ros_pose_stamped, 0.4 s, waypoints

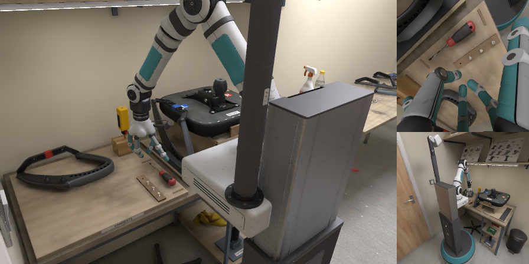R 511 164 162, 0 0 -100, -1 100 0, 20, tips 0 -18 147, 113 -37 129, 10 15 146, -11 15 146, -111 -36 131. Base. Camera -438 608 791, 71 -53 -46, -59 -81 2
pose: {position: {x: 0.5107, y: 0.1636, z: 0.1618}, orientation: {x: 0.004, y: -1.000, z: 0.002, w: 0.001}}
gripper: {position: 0.0196}
thumb: {thumb_x: 0.0000, thumb_y: -0.0176, thumb_z: 0.1467}
index: {index_x: 0.1130, index_y: -0.0366, index_z: 0.1290}
middle: {middle_x: 0.0101, middle_y: 0.0145, middle_z: 0.1464}
ring: {ring_x: -0.0109, ring_y: 0.0146, ring_z: 0.1464}
little: {little_x: -0.1114, little_y: -0.0361, little_z: 0.1306}
base: {forward: 0.0000, left: 0.0000, turn_left: 0.000}

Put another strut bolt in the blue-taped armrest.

pose: {position: {x: 0.4900, y: 0.1686, z: 0.0723}, orientation: {x: 0.004, y: -1.000, z: 0.000, w: 0.000}}
gripper: {position: 0.0195}
thumb: {thumb_x: 0.0000, thumb_y: -0.0175, thumb_z: 0.1467}
index: {index_x: 0.1133, index_y: -0.0367, index_z: 0.1287}
middle: {middle_x: 0.0097, middle_y: 0.0140, middle_z: 0.1464}
ring: {ring_x: -0.0109, ring_y: 0.0144, ring_z: 0.1463}
little: {little_x: -0.1133, little_y: -0.0366, little_z: 0.1287}
base: {forward: -0.0001, left: 0.0000, turn_left: 0.000}
